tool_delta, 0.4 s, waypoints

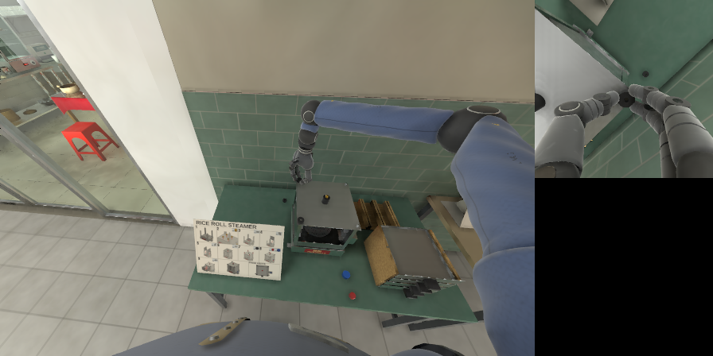R 166 666 642, 0 100 0, -53 0 85, 15, tips 0 -19 176, 15 17 177, -15 21 177. Base. Camera 983, 0 72 70, 100 0 0

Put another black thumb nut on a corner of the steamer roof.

R501502501501500557485t500520491i500490497m500485495
